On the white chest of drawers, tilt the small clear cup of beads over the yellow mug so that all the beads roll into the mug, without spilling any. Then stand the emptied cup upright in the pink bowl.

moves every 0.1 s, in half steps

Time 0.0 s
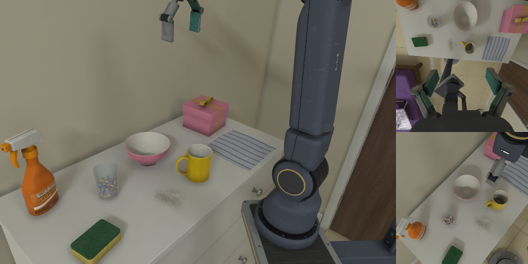C529 R493534420498600509552493585096e547501367

hold
R501510494497496503500
R501526486494488507500
R497552479491476514500
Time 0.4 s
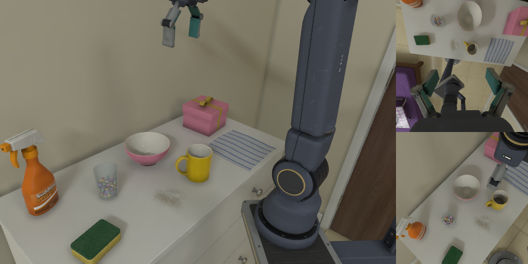C529 R493538418493600506546498589096e549501366

R492578473486462524500
R484598474487456530500
R472608479488454534500
R464608488490456535500
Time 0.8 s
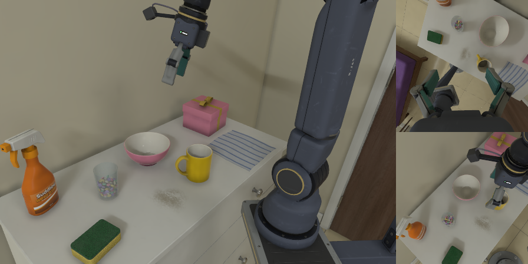C529 R488560413472595490513514598096e554500362

R458606496492460533500
R451602499494462534500
R450598503497466532500
R448594504499470531500
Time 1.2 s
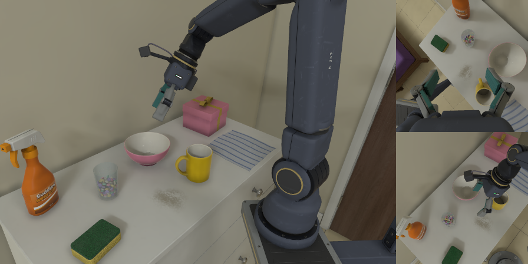C529 R478583413454586476482518597096e546501371

R445592506501470531500
R441590507501472533500
R437590506503472533500
R439586504503474531500
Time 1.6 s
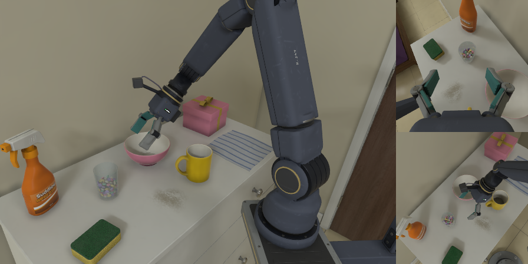C529 R465603414442573465458510590096e532508388

R444578503503478530500
R452560501502484525500e457550560
R465540500502490519500
R480522499502494511500
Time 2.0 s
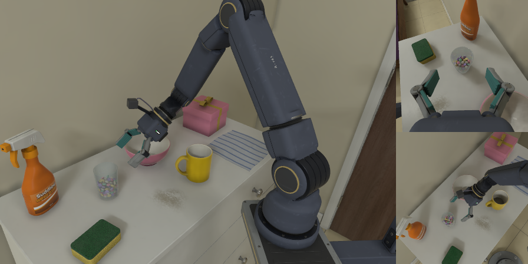C529 R456615414435564459447501585096e523518401

hold
hold
R498500500
R491510494
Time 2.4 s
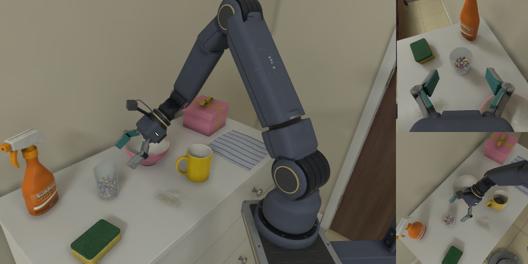C529 R456615414434563459447500585096e522520402

R480522487
R471534483
R466544480500500500486
R466546478
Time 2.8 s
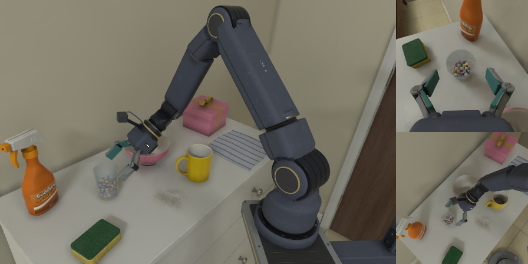C529 R449624410435563459447500585096e517524405

R470542481500500500480
R475534484
R480526487500500500477
R486518491
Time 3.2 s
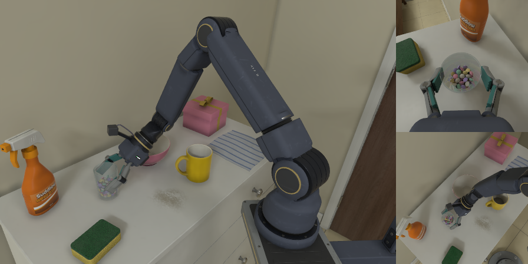C529 R444631406435563458447500585074e512530407

R489512493
R495506497
hold
hold
R500500500500502500480
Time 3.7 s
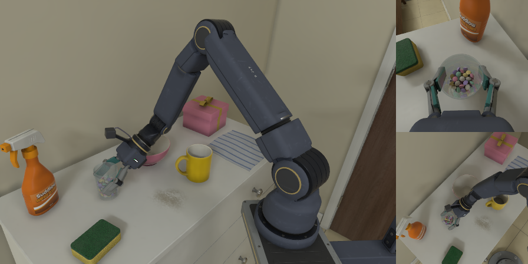C529 R443632406435563458447500585070e511531408

hold
hold
hold
hold
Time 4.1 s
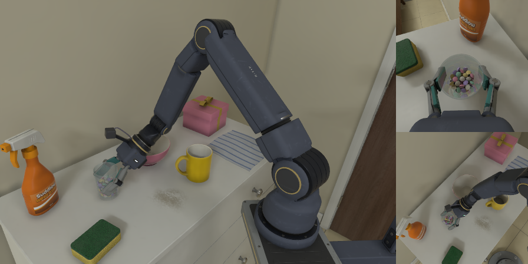C529 R443632406434563459447500585068e511531408

hold
hold
hold
hold
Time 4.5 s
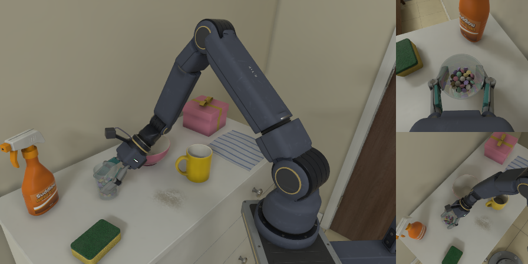C529 R443632406434563459447500585059e511531408

hold
hold
hold
R503488503500494500500
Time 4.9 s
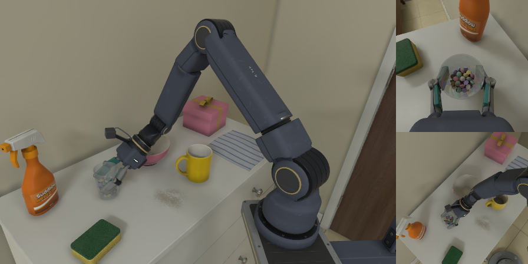C529 R443632406434563459447500585059e511531408

R507472506500490500500
R517452514500482500500
R531440524502474500500
R550436540508470500500
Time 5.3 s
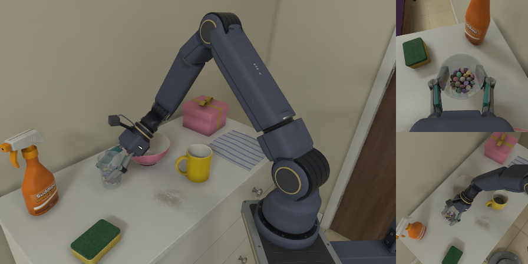C529 R446624408439563453439500579059e514527406

R565440554515466497500
R577452565521466497500
R585464569529468500500
R586472571533470501500
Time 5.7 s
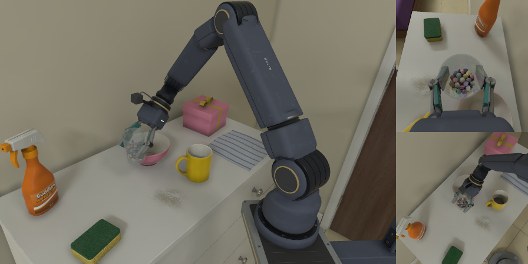C529 R463612422453572449420489559059e522521405

R586480571536470502500e528482492
R586486571537470507500e528482494
R583490568537472509500
R578494563539476509500
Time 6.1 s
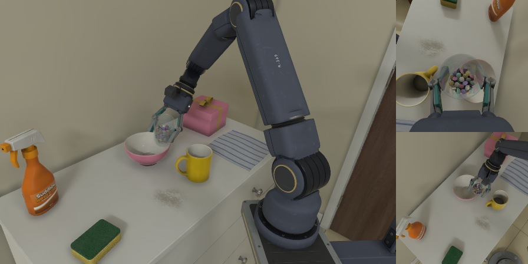C529 R482608438459583461410472535059e529517404

R573498558539476511500
R562498549535480510500
R549498538528484511500
R533498526521488509500
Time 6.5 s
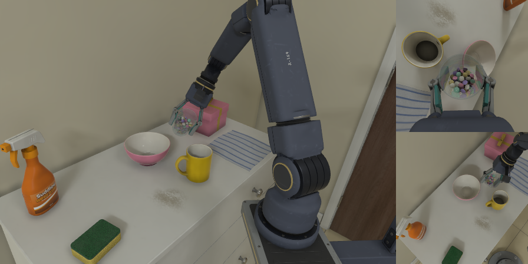C529 R494608448457587476410460514059e536514403

R521500515513492505500
R509500506
hold
R500500500
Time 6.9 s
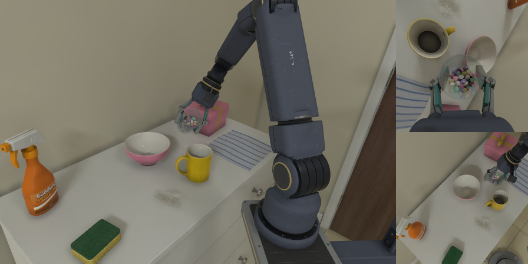C529 R498608451455587481411456506059e538514403

hold
hold
hold
R499504498507498504500
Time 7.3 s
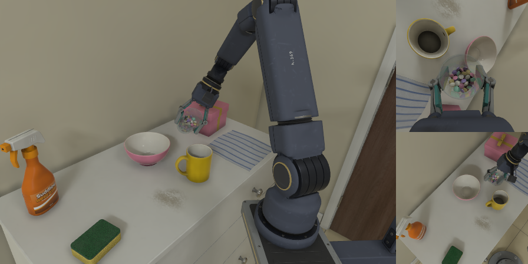C529 R498608451455587481411456506059e538514403

R499510494515496508500
R502516490522494511500
R501518488527492515500
R500516490531492515500
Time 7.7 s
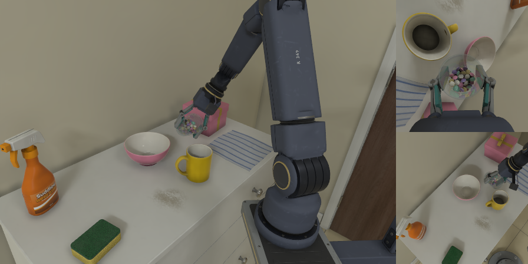C529 R498610449450586490414449497059e542511400

R500514490531492517500
R502510490529492517500
R502508490529492517500
R500504490527490517500
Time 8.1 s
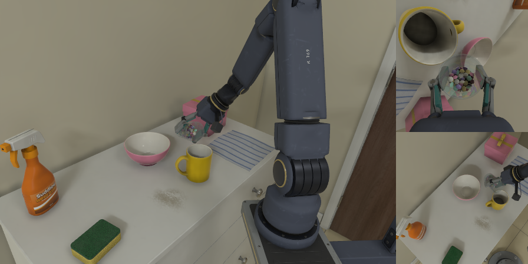C529 R498613447439579506422441479059e548510399

R500500492527490517500
R500498492527492517500
R500498492527492518500
R502496492525492518500
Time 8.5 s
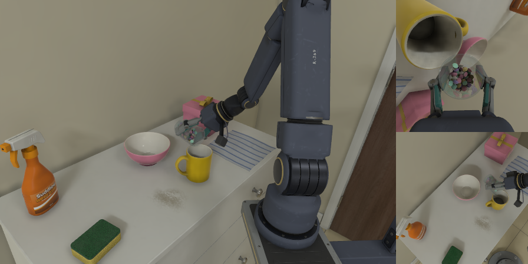C529 R499614445427566518433437460059e552510400

R501496494525492518500
R501496494523492516500
R501496494521494515500
R501496494518494512500
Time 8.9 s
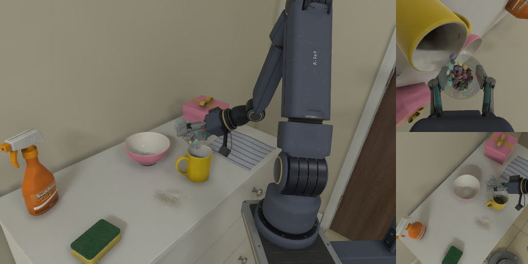C529 R499613443419553524443437446059e555513404

R501496494514496509500
R501498496512496509500
R503498497510496509500
R503498497510496509500
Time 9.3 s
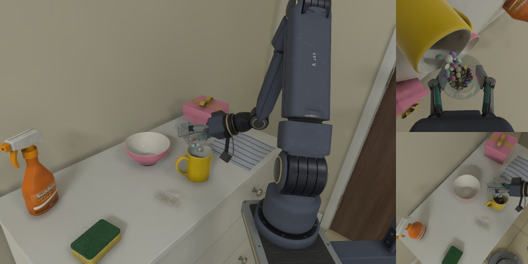C529 R499612443415545526449439439059e557515408

R501498496510498509500
R501498496508498508500
R501498494508496508500
R501498494510496509500
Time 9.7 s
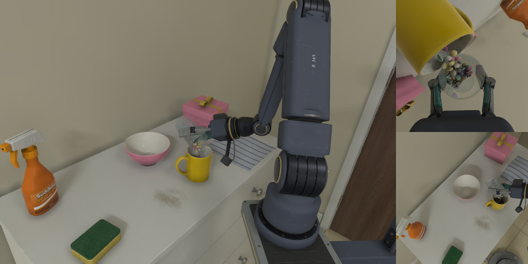C529 R500612441411537527455441433059e559518411

R503500497510496511500
R503500497510496511500
R503498497508498508500
R501498494508498508500
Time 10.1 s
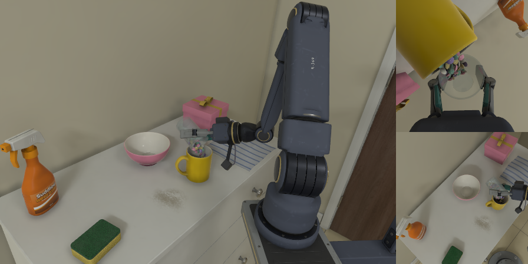C529 R500611441408528528461443428059e561522416

R501498494510496509500
R503498495512496511500
R505498495512496511500
R503498495510496511500
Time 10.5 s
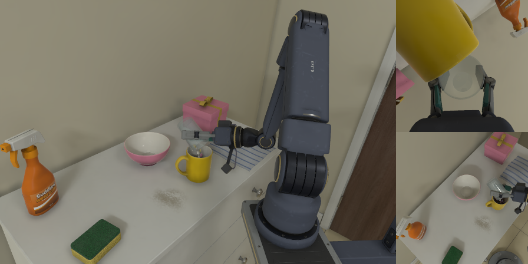C529 R501611439406518527467446422059e563526420

R503498497508496508500
R502500499507498506500
hold
hold
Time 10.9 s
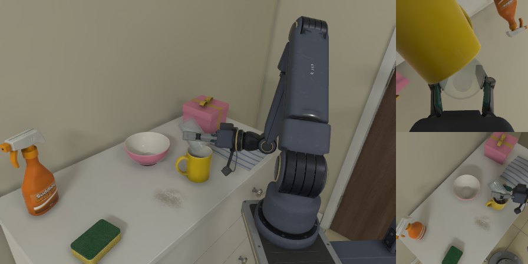C529 R501611439404513526471449419059e565529422

hold
hold
hold
R498494501492502500500
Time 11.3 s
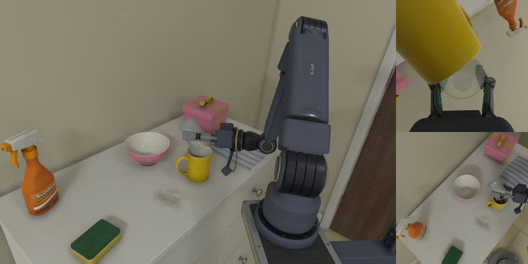C529 R501611439404513526471449419059e565529422

R494490501484502500500
R489484502473504502500
R487478505462508504500
R484474509452512503500
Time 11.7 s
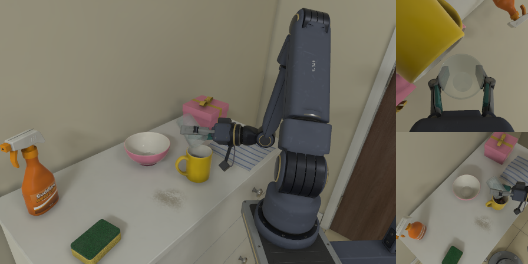C529 R499607440405517527469433432059e563524417

R479476510446514504500
R475478511443516505500
R473480512443518505500
R471484512445518506500
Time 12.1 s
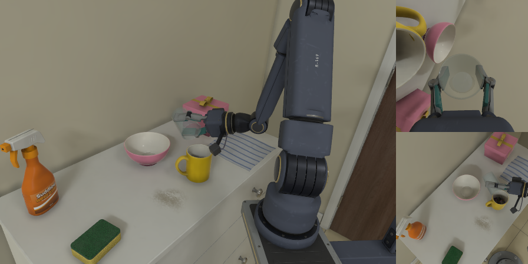C529 R494603441407525528466413465059e559516408

R471490512445518506500
R469494511445520506500
R468494513445524506500
R466498513445524506500
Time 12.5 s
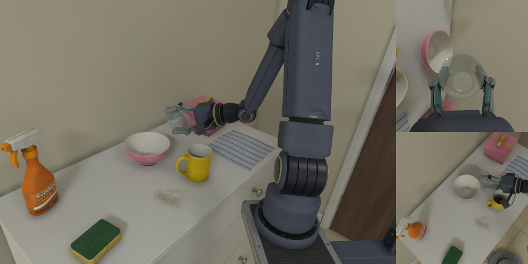C529 R487601444411535530468406514059e555512403

R466502513447524508500
R467504511449526509500
R466506513449528507500
R468508513449528507500
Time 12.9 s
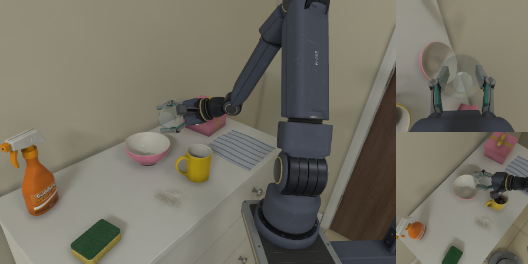C529 R479602447415543531479419555059e552512403

R469510511449528507500
R469514511449530507500
R469516511451532507500
R471516510451532507500
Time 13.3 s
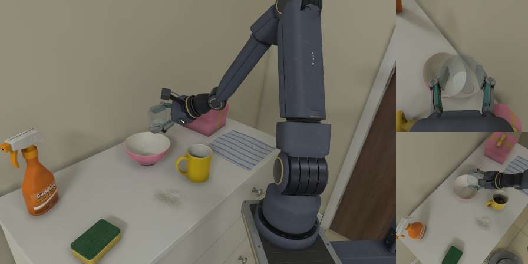C529 R472605450420551532499446584059e550514406

R473518508453534508500
R475520509453536508500
R478520507455534506500
R482518506462532506500
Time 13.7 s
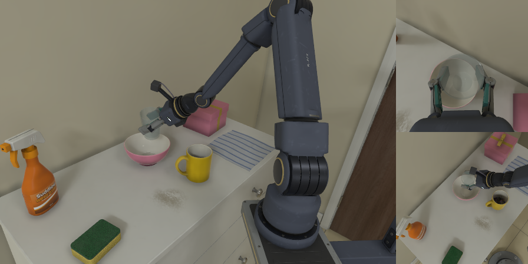C529 R467608452425558532522476594059e548517409

R485516503468528505500
R491514502474520504500
R495508503485514503500
R498504501494508501500
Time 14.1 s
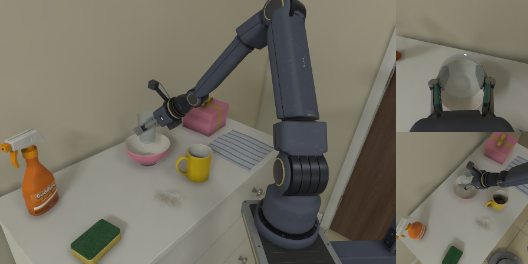C529 R464612452429563532540498592059e545518411

hold
hold
R500518500
R500540500
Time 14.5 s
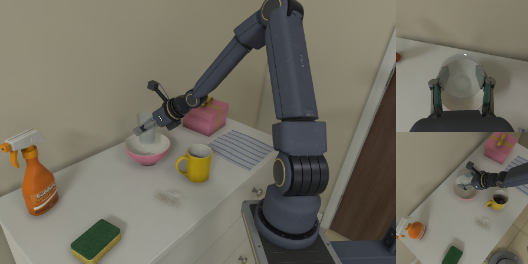C529 R464614452430563533542499591059e544519411

R500554500e464526521
R502558500e460528522
R502552500e468528521
R500542500e479526520
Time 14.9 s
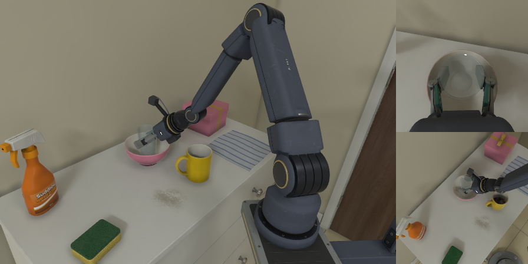C529 R464626452430563533542500591059e537525416

R500530500e487520513
R500520500e492512508
R500508500e497506503
R500504500498500500500e500502502
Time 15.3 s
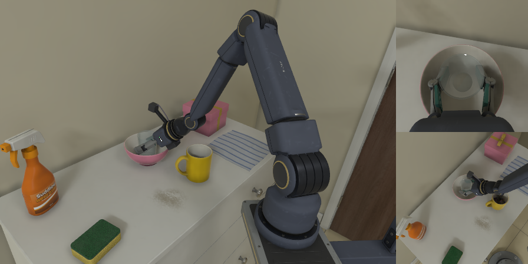C529 R464630453430563533542499591059e535528419

Re498500500
hold
hold
R500500500500500500500
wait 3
R500500500500500500517
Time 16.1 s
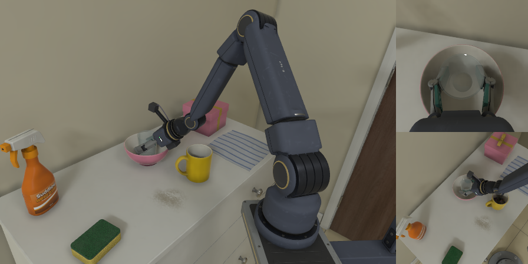C529 R464630453430563533542500591059e535528418

hold
hold
hold
hold
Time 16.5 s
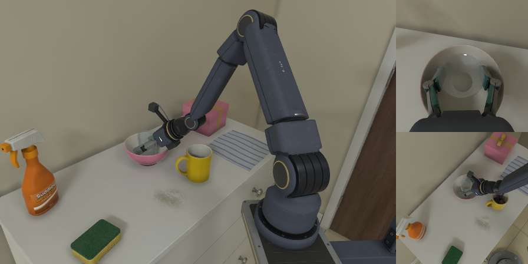C529 R464630453430563533542500591075e535528418

hold
hold
R505492497
R512482494
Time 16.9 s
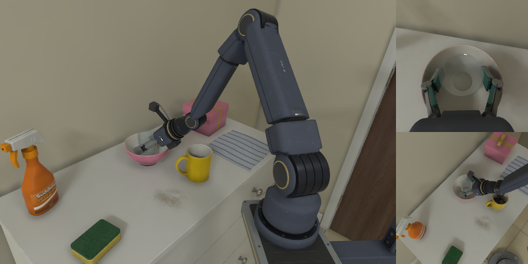C529 R465629452430563533542500591076e535527418

R521464490
R528446486498500500520
R535432483
R539426482
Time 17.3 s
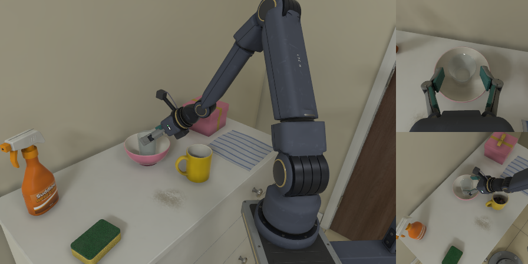C529 R470618449430563532542500591076e543518410

R537432484
R530442484
R523456489
R514472493
